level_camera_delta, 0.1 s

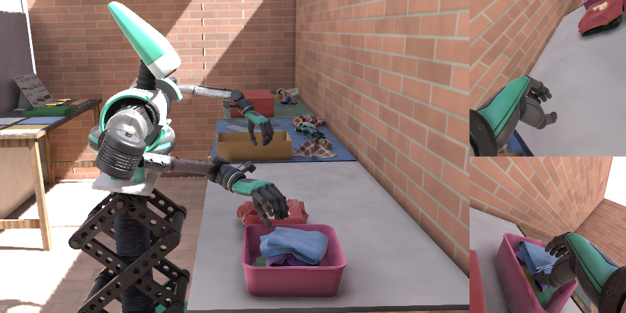R 96 477 1124, 42 80 -42, 57 -59 -57, 50, tips 15 14 124, 21 79 125, 4 79 125, -12 80 122, -27 82 109. L 95 459 1880, 10 99 -9, -73 14 66, 33, tips 15 -23 124, 21 -70 125, 4 -71 126, -13 -71 122, -28 -73 109. Base. Camera 600, -1 27 96, 100 2 0

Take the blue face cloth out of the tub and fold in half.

R503507497502495502500t500500500i500500500r500500500l500499500 L500500500500500500501t500501500i500500500m500500500r500500500l500500500 B500500500
